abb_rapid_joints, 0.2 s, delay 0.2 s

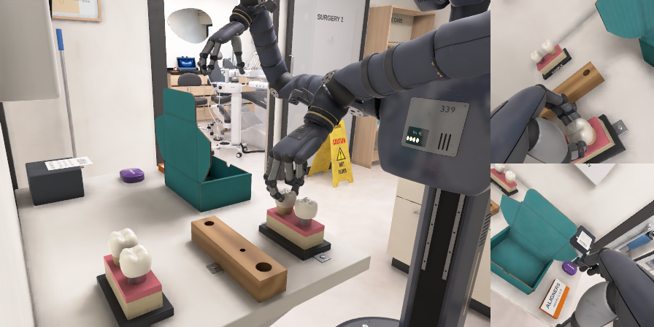R joints -58 84 113 108 96 -107 13, 337 -492 303, 0 0 -100, 100 0 0, 96, tips 15 -12 123, 21 106 124, 4 106 125, -13 107 122, -28 104 102. L joints 114 2 -105 105 72 -77 105, 459 -103 94, 0 -1 -100, -100 6 0, 28, tips 15 -24 124, 24 -67 125, 6 -67 125, -10 -42 56, -22 -41 51. Torso joints 601. Camera 912 346 346, -59 -75 -30, -79 61 2
T_ROB_R: MoveAbsJ [-58.1,84.1,112.7,108.1,96.2,-106.5,13.3], vmax, fine, tool0;
T_ROB_R: g_MoveTo 96.0;
T_ROB_R: Set_thumb [14.9,-12.0,123.1];
T_ROB_R: Set_index [21.1,105.6,124.2];
T_ROB_R: Set_middle [3.9,106.3,125.3];
T_ROB_R: Set_ring [-12.6,106.7,121.6];
T_ROB_R: Set_little [-28.2,104.4,102.2];
T_ROB_L: MoveAbsJ [114.0,1.8,-104.6,105.5,72.4,-77.2,104.8], vmax, fine, tool0;
T_ROB_L: g_MoveTo 27.8;
T_ROB_L: Set_thumb [14.9,-24.2,124.3];
T_ROB_L: Set_index [23.5,-67.1,125.4];
T_ROB_L: Set_middle [5.6,-67.0,125.1];
T_ROB_L: Set_ring [-10.0,-42.1,56.3];
T_ROB_L: Set_little [-21.7,-41.4,50.9];
Set_torso [601.2];

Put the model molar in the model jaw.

T_ROB_L: MoveAbsJ [114.0,1.8,-104.7,105.6,72.4,-77.2,104.9], vmax, fine, tool0;
T_ROB_L: g_MoveTo 28.5;
T_ROB_L: Set_thumb [14.8,-22.1,124.3];
T_ROB_L: Set_index [23.5,-68.3,125.5];
T_ROB_L: Set_middle [5.6,-69.0,125.1];
T_ROB_L: Set_ring [-10.6,-41.6,56.9];
T_ROB_L: Set_little [-21.2,-41.1,51.2];
